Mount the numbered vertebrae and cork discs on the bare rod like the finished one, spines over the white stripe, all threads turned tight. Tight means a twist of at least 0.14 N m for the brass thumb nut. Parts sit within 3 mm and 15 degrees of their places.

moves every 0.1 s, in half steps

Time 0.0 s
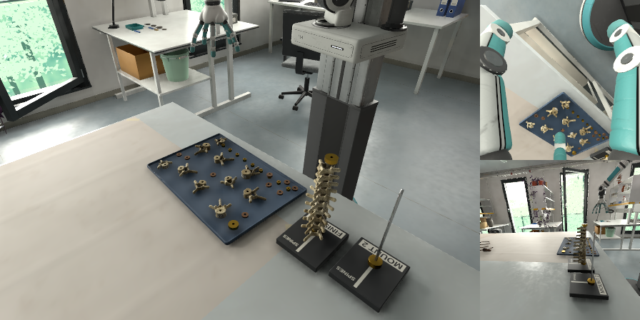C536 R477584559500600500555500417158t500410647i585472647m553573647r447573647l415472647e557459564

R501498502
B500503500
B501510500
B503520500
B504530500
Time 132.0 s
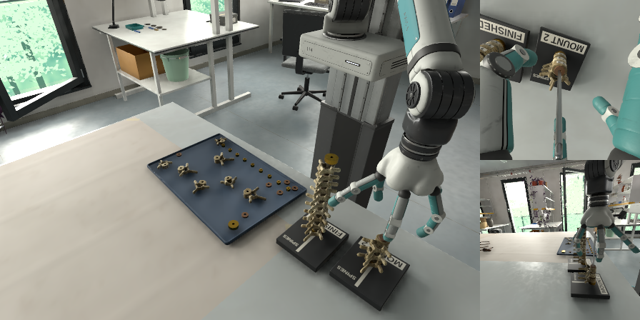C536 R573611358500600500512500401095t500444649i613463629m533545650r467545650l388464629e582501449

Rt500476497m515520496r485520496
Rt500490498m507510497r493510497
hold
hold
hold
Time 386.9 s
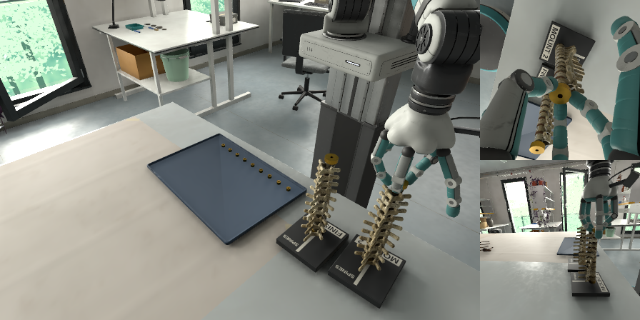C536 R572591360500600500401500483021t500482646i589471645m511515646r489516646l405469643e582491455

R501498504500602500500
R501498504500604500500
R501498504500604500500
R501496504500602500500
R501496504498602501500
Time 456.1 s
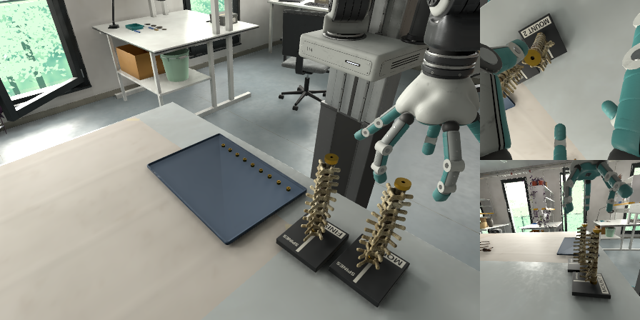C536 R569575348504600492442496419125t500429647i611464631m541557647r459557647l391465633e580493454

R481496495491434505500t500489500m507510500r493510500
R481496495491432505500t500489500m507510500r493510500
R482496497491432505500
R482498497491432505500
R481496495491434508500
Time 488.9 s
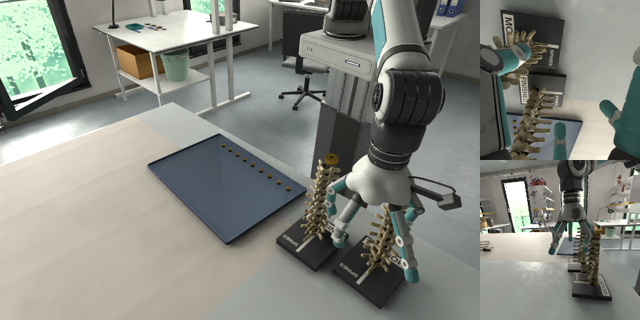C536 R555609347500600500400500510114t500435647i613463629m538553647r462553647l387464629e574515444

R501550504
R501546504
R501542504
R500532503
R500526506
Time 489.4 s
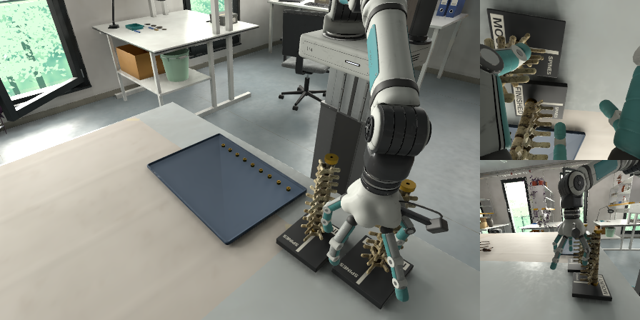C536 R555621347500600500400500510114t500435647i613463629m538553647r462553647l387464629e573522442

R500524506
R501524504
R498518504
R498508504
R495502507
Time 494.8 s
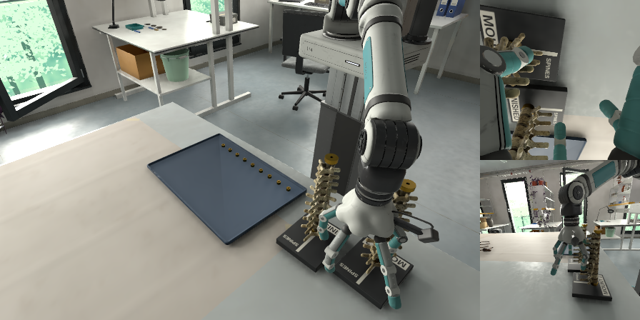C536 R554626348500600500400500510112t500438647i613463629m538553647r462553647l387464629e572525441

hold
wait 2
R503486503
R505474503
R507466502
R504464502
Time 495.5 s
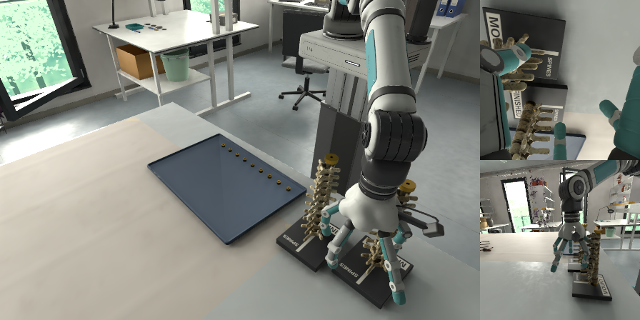C536 R555622347500600500400500510114t500435647i613463629m538553647r462553647l387464629e573522442

R503450503
R501434504
R501422504
R501418504
R501416504
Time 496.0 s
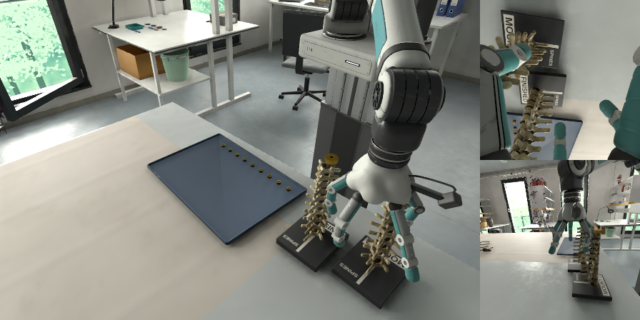C536 R555605347500600500400500510114t500435647i613463629m538553647r462553647l387464629e574513445

R500418503
R500418503
R501418504
R514422507500504500500
R532432510500508500500
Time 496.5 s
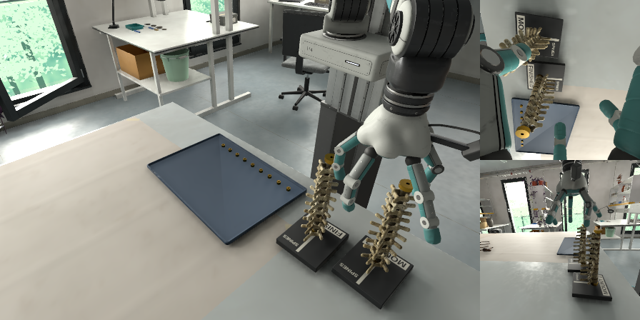C536 R555585347500600500401500510114t500435647i613463629m538553647r462553647l387464629e575505448

R554452512500510500500
R571472516500514500500
R578482515500516500500
R577486516500516500500
R564488514502514499500
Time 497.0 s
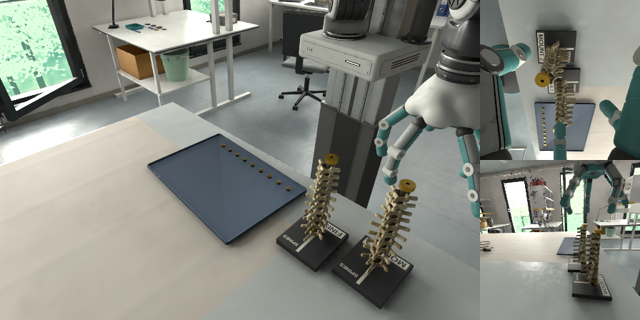C536 R574575350500600500403500524114t500435647i613463629m538553647r462553647l387464629e583496452

R547490513502510499500
R526494509500506500500
hold
hold
hold
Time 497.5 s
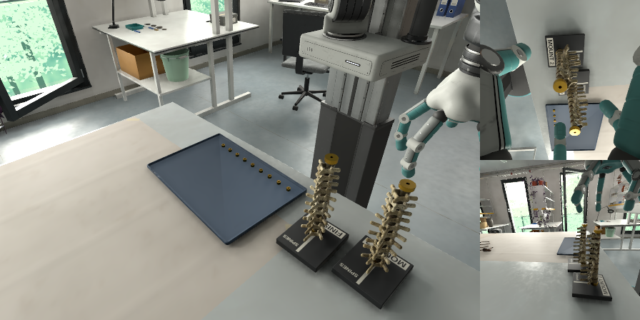C536 R580574352500600500404500529114t500435647i613463629m538553647r462553647l387464629e586494453

hold
hold
hold
hold
hold
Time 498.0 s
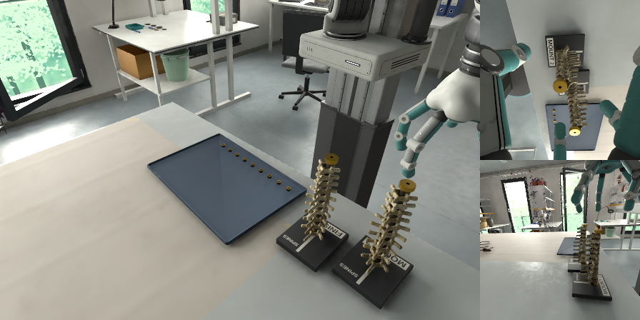C536 R580574352500600500404500529114t500435647i613463629m538553647r462553647l387464629e586494453

hold
hold
hold
hold
hold
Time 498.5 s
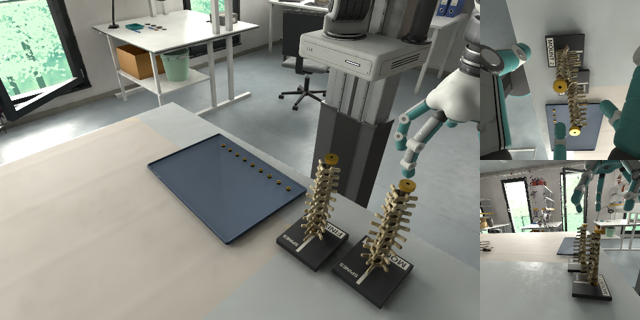C536 R580574352500600500404500529114t500435647i613463629m538553647r462553647l387464629e586494453

done
